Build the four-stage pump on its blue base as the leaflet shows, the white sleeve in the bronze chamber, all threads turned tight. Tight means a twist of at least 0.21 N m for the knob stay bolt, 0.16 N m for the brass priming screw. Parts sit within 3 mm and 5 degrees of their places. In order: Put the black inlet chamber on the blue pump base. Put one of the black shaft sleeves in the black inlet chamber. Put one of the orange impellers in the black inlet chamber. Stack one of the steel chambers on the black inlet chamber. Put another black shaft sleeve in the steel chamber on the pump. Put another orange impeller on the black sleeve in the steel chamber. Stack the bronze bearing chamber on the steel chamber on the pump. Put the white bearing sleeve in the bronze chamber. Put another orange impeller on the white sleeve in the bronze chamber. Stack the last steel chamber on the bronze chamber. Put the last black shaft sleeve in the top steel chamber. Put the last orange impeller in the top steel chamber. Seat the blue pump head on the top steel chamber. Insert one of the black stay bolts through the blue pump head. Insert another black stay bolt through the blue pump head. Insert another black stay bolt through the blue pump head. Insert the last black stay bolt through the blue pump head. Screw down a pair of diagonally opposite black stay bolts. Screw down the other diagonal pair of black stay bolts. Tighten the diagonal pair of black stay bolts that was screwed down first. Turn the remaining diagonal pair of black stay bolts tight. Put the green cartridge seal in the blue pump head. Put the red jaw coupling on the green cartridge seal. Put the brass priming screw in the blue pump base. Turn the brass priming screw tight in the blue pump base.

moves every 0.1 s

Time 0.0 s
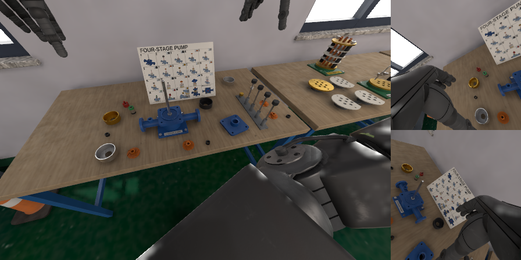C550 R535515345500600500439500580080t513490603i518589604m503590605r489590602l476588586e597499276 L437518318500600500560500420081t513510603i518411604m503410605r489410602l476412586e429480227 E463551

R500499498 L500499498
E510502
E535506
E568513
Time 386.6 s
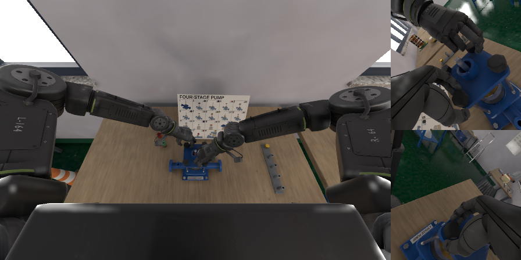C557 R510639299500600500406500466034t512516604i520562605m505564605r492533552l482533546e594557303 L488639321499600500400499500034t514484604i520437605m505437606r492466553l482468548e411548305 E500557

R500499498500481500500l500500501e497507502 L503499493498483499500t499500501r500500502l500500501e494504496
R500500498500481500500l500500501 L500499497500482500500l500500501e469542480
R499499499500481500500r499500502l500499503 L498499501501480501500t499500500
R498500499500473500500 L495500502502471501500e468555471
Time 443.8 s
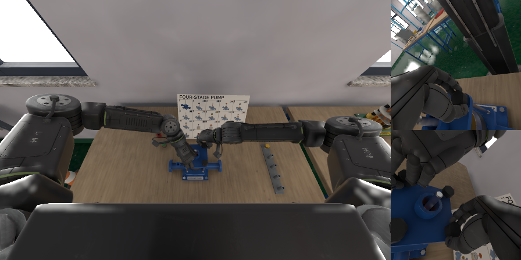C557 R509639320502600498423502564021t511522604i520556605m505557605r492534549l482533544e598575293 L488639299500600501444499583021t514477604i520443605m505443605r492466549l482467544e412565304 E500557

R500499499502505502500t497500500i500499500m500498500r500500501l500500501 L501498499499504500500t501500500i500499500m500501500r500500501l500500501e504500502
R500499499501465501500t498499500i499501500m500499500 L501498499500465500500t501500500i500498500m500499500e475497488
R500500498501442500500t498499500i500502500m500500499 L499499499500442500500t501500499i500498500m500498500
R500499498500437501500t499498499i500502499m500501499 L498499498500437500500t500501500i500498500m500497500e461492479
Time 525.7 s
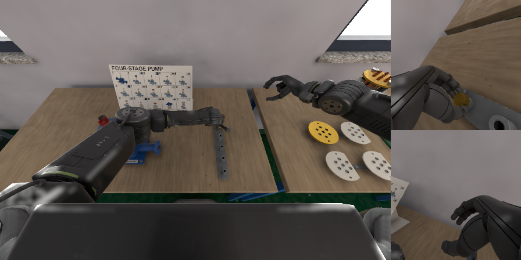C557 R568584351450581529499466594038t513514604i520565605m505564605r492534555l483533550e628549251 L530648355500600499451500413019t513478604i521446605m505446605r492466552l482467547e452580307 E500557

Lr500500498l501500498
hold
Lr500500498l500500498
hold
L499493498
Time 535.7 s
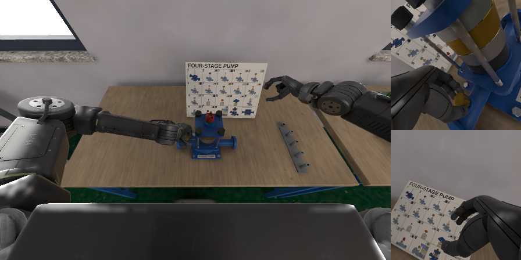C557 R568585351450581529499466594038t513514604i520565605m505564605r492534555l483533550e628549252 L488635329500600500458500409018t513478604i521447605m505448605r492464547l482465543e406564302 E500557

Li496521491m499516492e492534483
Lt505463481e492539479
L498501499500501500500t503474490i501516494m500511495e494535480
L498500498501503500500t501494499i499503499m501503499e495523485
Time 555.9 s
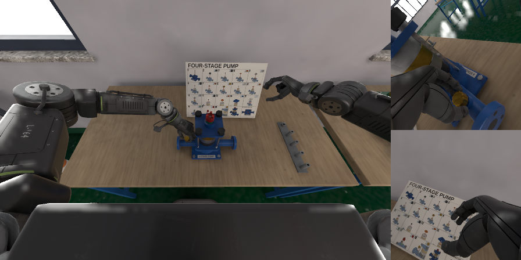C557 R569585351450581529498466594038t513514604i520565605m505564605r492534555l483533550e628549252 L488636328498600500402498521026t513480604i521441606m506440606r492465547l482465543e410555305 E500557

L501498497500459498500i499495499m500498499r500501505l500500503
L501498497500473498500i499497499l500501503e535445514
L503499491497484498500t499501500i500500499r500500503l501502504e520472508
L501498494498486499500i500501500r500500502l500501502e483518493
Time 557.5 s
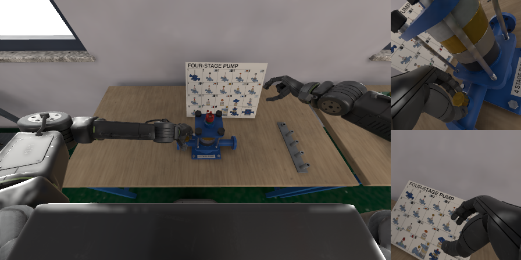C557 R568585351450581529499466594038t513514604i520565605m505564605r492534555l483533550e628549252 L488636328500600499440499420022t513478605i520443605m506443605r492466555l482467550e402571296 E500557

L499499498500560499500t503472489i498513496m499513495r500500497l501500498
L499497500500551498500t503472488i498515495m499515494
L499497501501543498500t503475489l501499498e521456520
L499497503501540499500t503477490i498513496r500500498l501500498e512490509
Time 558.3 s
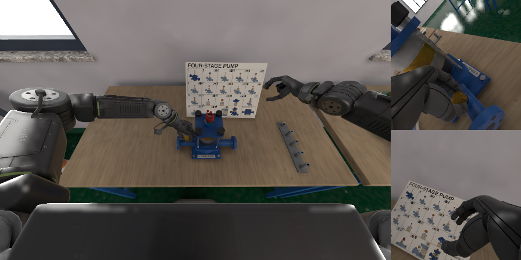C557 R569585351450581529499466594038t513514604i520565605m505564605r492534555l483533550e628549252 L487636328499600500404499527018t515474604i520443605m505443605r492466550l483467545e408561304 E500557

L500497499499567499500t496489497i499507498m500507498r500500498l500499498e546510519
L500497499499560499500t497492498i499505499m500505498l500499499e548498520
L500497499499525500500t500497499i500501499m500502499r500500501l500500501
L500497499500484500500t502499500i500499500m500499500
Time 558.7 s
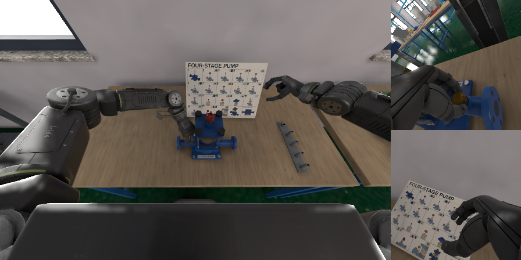C557 R568585351450581529499466594038t513514604i520565605m505564605r492534555l483533550e628549251 L488636328501600499439501579020t514476604i521444605m505443605r492467549l482466544e421563309 E500557

L499498498500452501500t501500500i500498500e465490487
L497498498500438500500t501500499i500498500m500498500
L498499498500437500500t501501499i500497500m500497500e466476487
L499499498500439500500t500505500i500496500m500495500r500500501
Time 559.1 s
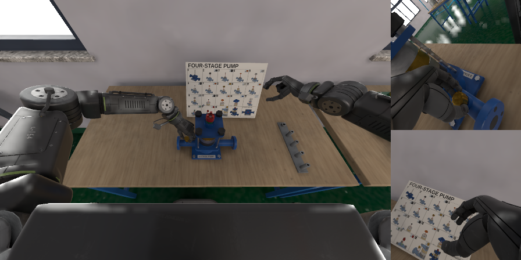C557 R569585351450581529498466594038t513514604i520565605m505564605r492534555l483533550e628549252 L488636328499600500405499532024t515477604i521441605m505441605r492467550l482467545e410558305 E500557

Re499501502 L500499499500448499500t499506500m500495500r500500502l500500501e501452504
L500498498500460498500t498505500i499498500m500498500l500501502e515451509
L500498496500470498500i499500500m500501500
L500498495499475498500t499501500r500500502
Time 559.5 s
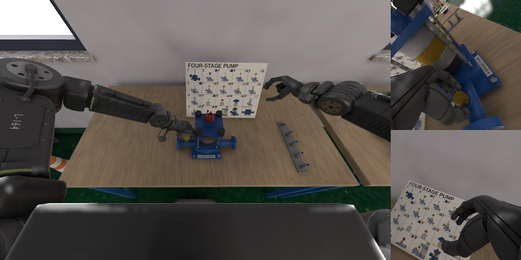C557 R568585351450581529499466594038t513514604i520565605m505564605r492534555l483533550e628549252 L487636328499600500402499480033t513483604i520438605m505437605r492467552l482468547e411544306 E500557

L500499496500476499500l500500501
L499499499500471499500l500500501
L498500500501459500500r499500502l500500502e478554479
L499499501501446500500t499497500i500504500m500504500l500499502
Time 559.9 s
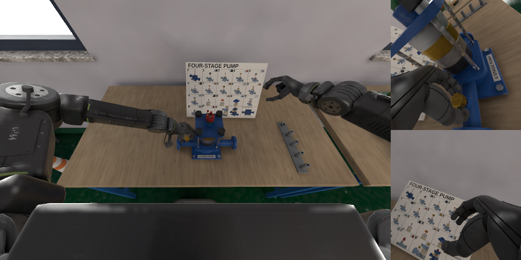C557 R569585351450581529498466594038t513514604i520565605m505564605r492534555l483533550e628549252 L488636327500600498413499450032t513483604i520438605m505438605r492467554l482468548e403557301 E500557

L499499502502437500500t499496500i500505500m500505500
L499497502502446499500m500505500e511539495
L499498501502483499500t500497501i500505500m500501500
L499500499501524500500t500497501i500499500m500499500
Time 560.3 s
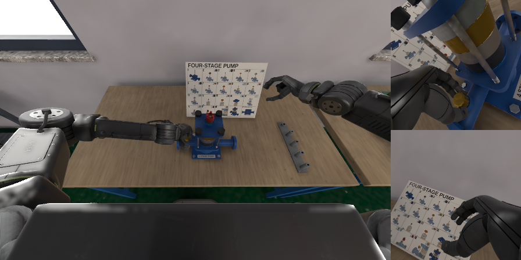C557 R568585351450581529499466594038t513514604i520565605m505564605r492534555l483533550e628549252 L488635328501600500454500411024t512479604i520443605m505443605r491467555l482467550e404571298 E500557

L499501498500553501500t500496500e493461507
L498500498500559500500t501494498i500504499m500505498
L499498500500548499500t502485495i499511498m500511497r500499498l500500498e513446519
L499497501500535498500t503477491i498515496m500515495r500500497l501500498
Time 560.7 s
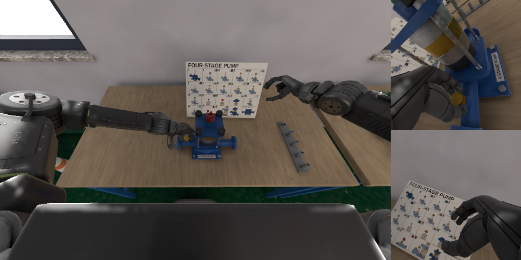C557 R569585351450581529499466594038t513514604i520565605m505564605r492534555l483533550e628549251 L488636327499600499412499452020t513475604i520443605m505442605r491467555l482467549e403557301 E500557

L499497500500526499500
L499497500500522499500t501478492r500500498l501499498e532453518
L498497501501520500500t500487496i499507498m500509497r500500498
L499497501501520500500t500490497i499506498m500508497r500500498l500500498e504500502
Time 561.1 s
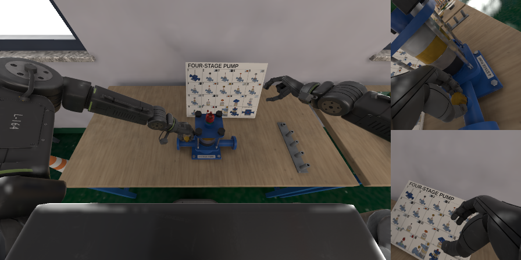C557 R569585351450581529499466594038t513514604i520565605m505564605r492534555l483533550e628549251 L488637327500600499402500478019t514475604i520445605m505444606r491466552l482466547e412543306 E500557

L499498501501530500500r500500498l500500498
L499498500500543500500t498490497m500507497r500500498
L498497500499555499500t497489497i499506499m500506498r500499498l500500498e503549498
L499497500499563499500t497488497r500499498l500499498
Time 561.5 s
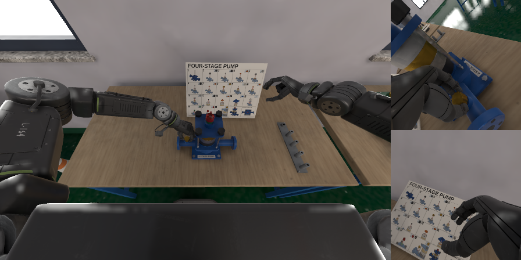C557 R569585351450581529498466594038t513514604i520565605m505564605r492534555l483533550e628549252 L488637328499600500402499520019t515475604i520444605m505443606r492466549l482466545e410556305 E500557

L500497499499566498500t497488496i499508498m500508497e536522513
L500497499499567499500r500499499e549512518
L500497499499554499500t497490497i499507498r500499499
L500497499499533500500t497491497m500507497
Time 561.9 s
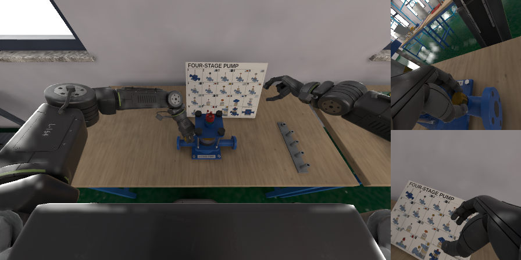C557 R568585351450581529499466594038t513514604i520565605m505564605r492534555l483533550e628549251 L488636328500600500441500581019t514476604i521444605m506443606r492465548l482465543e422561309 E500557

Li499506498r500499499
hold
Li499505499m499506498
Lt498489497m499507498
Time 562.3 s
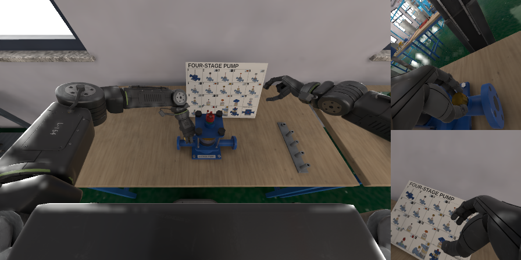C557 R569585351450581529498466594038t513514604i520565605m505564605r492534555l483533550e628549251 L488636328500600499451501587020t513476604i521445605m506444605r492464547l482465543e426561310 E500557

L499497499500495500500t499492498i499504499m500505498
L499498499500477500500t500498499i500501499m501501499e482495495
L499498499500456501500t500501500i500499500m501499500
L498498499500441501500t500501500i500499500m500498500e458487486
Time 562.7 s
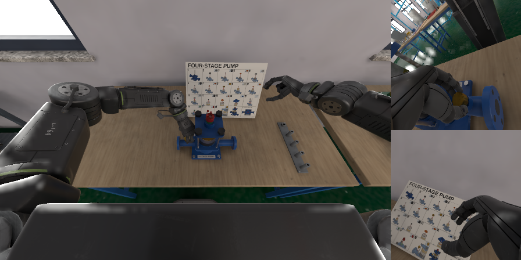C557 R568585351450581529499466594038t513514604i520565605m505564605r492534555l483533550e628549251 L488636328500600500434500575022t513478604i521444605m506443605r492464547l482465543e421560309 E500557

L498499498500436500500t500502500i500498500m500498500
L498499498500435499500t501502500i500498500m500497500e468473488
L499499498500438499500t500504500i500496500m500496500
L499498498500452498500
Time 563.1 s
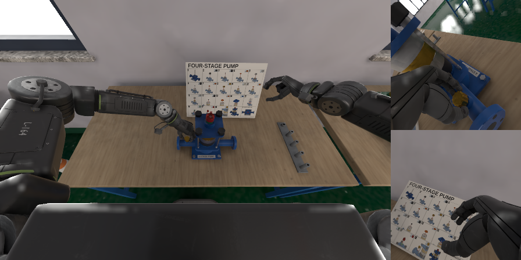C557 R569585351450581529498466594038t513514604i520565605m505564605r492534555l483533550e628549252 L488637329498600500401498512027t513480604i521441605m506440606r492464547l482465543e411552306 E500557

L500498497500468498500
L500498497500481498500i499499500r500502502l500501503
L509500485496490497500t500501500r500502505e510492504
Re499502501 L505499491498490499500r500502505l501502503e468543485
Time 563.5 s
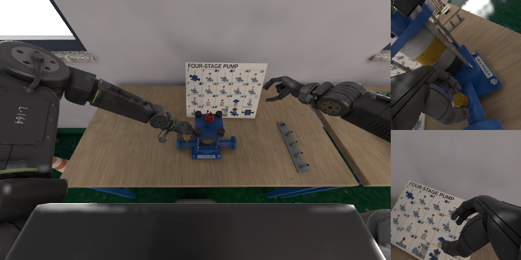C557 R568585351450581529499466594038t513514604i520565605m505564605r492534555l483533550e628549252 L488637327501600499402501481031t513482604i520439606m506438606r492466549l482466545e417539308 E500557

L497499500500487500500r500500503l501501504e450564475
L488498510503483502500r500500502
L490499508503483501500r500500502l500500503e475536481
L497499502502485501500e486526487
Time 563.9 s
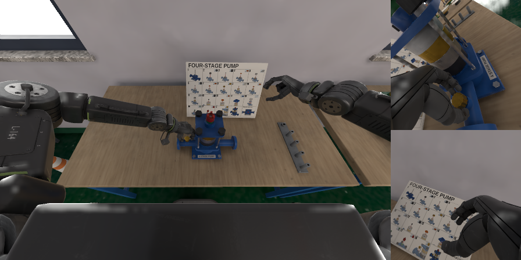C557 R569584351450581529498466594038t513514604i520565605m505564605r492534555l483533550e629549252 L488636328501600499406500467032t513483604i520439606m506438606r492466553l482467549e404555301 E500557

L500500500501486500500r500500502
L500500499501475500500
L500500499500459500500i500502500m499502500r500500502
L499499499501443500500t500496501i500506500m499506500r500500501
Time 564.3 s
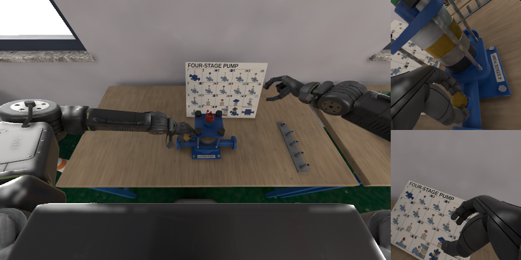C557 R568585351450581529499466594038t513514604i520565605m505564605r492534555l483533550e628549252 L488636327500600499418499443032t513483604i520439606m506438606r492466555l482467550e400565297 E500557

L499498500501437500500e515545493
L500498500502463499500t500496500i500505500m500506500
L500499500502505499500i500503499m500502499
L499500499501541500500t500492498i499505499m500504498r500500499e489471504
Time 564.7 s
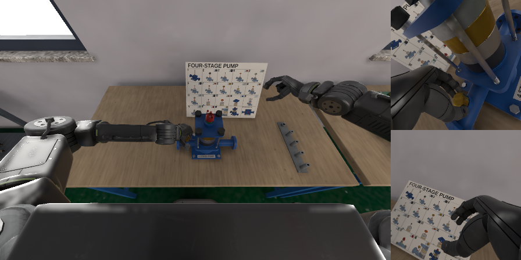C557 R568585351450581529499466594038t513514604i520565605m505564605r492534555l483533550e628549252 L488636328500600500451500413022t513479605i520444606m505444606r492466555l482467550e402575295 E500557

L498500498500560500500t501486496i499507498m500506497r500500497l500500498
L498499498500560499500t501481493i498510497m500509496l501500498
L499498499500553498500t501482494i498512496m500510496
L498498501500545499500t501484495m500511496r500500498l501499498e520459521
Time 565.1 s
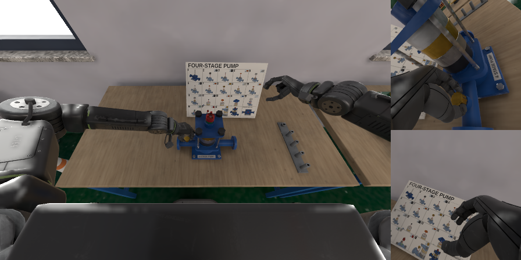C557 R569585351450581529499466594038t513514604i520565605m505564605r492534555l483533550e628549251 L488636327500600499408499461018t512475603i520444605m505443605r492467553l483467548e402560299 E500557

L498498502501544500500m500512496r500500498l500500498e514490511
L499498502501549500500t503483494m500511496r500500498
L499498501500557499500t501484495i499510497m500509497r500500498l500500498
L499498500499563498500t499485495r500500498
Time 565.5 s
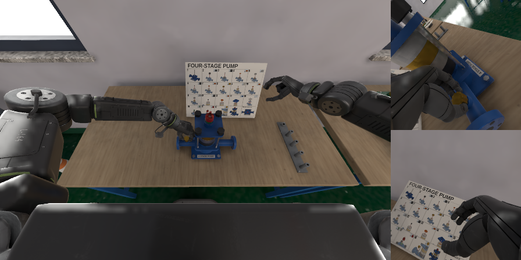C557 R568585351450581529499466594038t513514604i520565605m505564605r492534555l483533550e628549252 L487637328498600501401498515018t515475604i520444605m504444605r492467551l482467546e406560303 E500557

L499498500498566498500t499486495r500500498l500499498e540517517
L500498499499567499500t498487496i498510497m501508497r500499498e549506521
L500497499499551499500t499492498i499506499m500505499r500500499e543496519
L500498499499512500500t500499500i500501500m500501500r500500501l500500501
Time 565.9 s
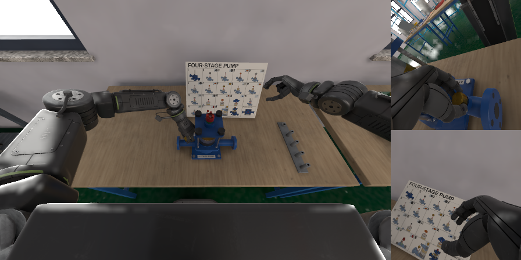C557 R568585351450581529499466594038t513514604i520565605m505564605r492534555l483533550e628549251 L488636328500600500436500577019t514476604i520445605m505444605r492466548l482466544e420564308 E500557

L499498499500472501500t501500500i500499500m499499500e482492494
L498498498500446501500t500501500i500498500m500498500
L498499498500437500500i500498500m500498500e461482485
L498499498500437499500t501502500i500497500m500497500
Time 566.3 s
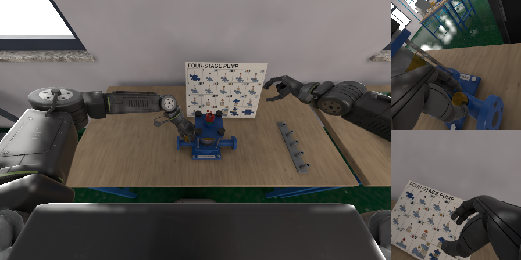C557 R568585351450581529498466594038t513514604i520565605m505564605r492534555l483533550e628549252 L488636328499600500410499544023t514478604i521442605m504442605r492466550l482466545e412561305 E500557

L499499499501440499500t500503500i500496500m500496500
L500498499500450499500
Re500500503 L500498497500460498500m500499500e505467504
Re499500502 L501498495499468498500t500502500r500500502l500500501e491501495
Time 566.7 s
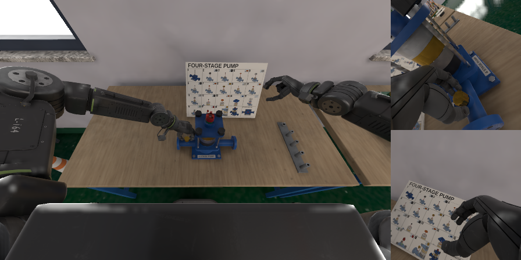C557 R569585351450581529499466594038t513514604i520565605m505564605r492534555l483533550e628549252 L487636329499600500401499484029t514480604i521438606m504438606r492466550l482466545e409547305 E500557

L501498496499471498500t499502500i499500500m501500500e477534484
L500499498500464499500t499502500l500500501e473551478
L498499500501452500500r500500502l500500501
L498499501502441500500t499496500i500506500m500505500r499500504l500501504
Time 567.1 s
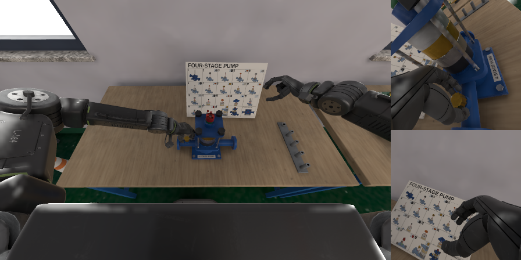C557 R569585351450581529498466594038t513514604i520565605m505564605r492534555l483533550e628549252 L488636327499600498415499447031t513482604i520438605m505438606r492467552l482466546e403560299 E500557

L499498502502434500500e508553489
L499498502502455499500i500506500m500506500
L499499501502496499500t500496500i500501499m500500499
L498500499501535500500t500494499i499505499m500504498e491476502
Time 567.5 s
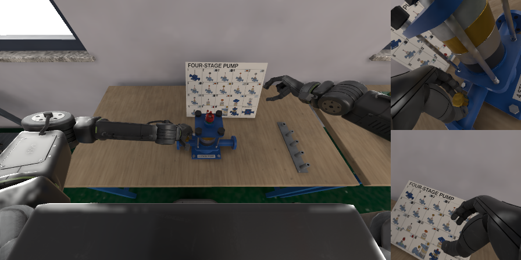C557 R568585351450581529499466594038t513514604i520565605m505564605r492534555l483533550e628549252 L488636328501600499452500412022t513478604i520443606m505443606r491467555l482467550e403572296 E500557

L498500498500557500500t501485495i499509497m500508496r500500498l501500498
L498499499500559499500t502477491i498513496m500513495
L499498500500550499500t502478491i498514495r500500497e516442522
L499498500500540499500i498514496m499514495l501500498e526443524
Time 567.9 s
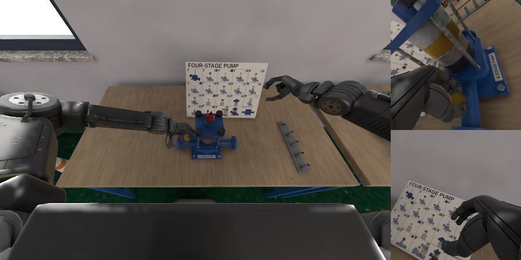C557 R569585351450581529499466594038t513514604i520565605m505564605r492534555l483533550e628549251 L488636327500600499410499457018t513475603i520445605m505443605r491467553l482467548e403558300 E500557

L498498502501534499500m499514495r500500498e522465517
L498498502501535500500t503480493i498511497m499513496r500500498l500500498
L499498502501542500500t502481493m500511496r500500498l500500498
L499498500500552499500t499483495i498510497m500510497r500500498e507537500
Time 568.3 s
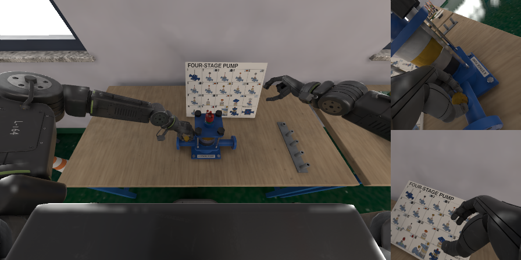C557 R568584351449581529499466594038t513514604i520565605m505564605r492534555l483533550e627549252 L487636328498600500400498497018t515475604i520445605m504445605r491467551l482467546e407552304 E500557

L499498500499560498500t497485495i499509497m501508497r500500498l500499498
L499498500499564498500t497488496i499508497m501507497r500499498
L500498500499566499500t497490497i499507498m501506498r500499498e545516517
L500498499499562500500t497491497l500499499e549505518
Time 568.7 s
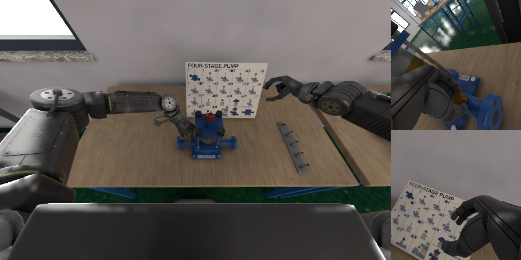C557 R569585351450581529499466594038t513514604i520565605m505564605r492534555l483533550e628549252 L488636328500600500422500562019t514475604i520444605m505443605r492466549l482466544e416562307 E500557

L500498499499544500500t498489496i499508498m500508497r500499499
Lt498487496i499509498r500499499l500499499
Lt498486496i499508498
Lt498485495r500499499
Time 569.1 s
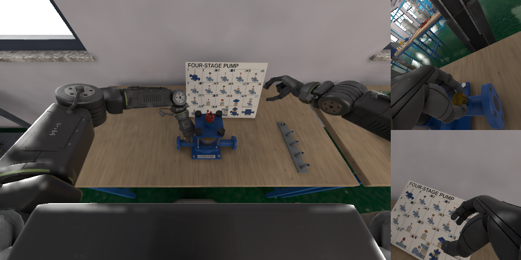C557 R568585351450581529499466594038t513514604i520565605m505564605r492534555l483533550e628549251 L488636328500600499451501587019t513477604i521445605m506444605r492465548l482465543e425562310 E500557

Lr500499499
Lt498491498i499505499m500505498
hold
L499498499501496500500t499494499i499503499m500504499
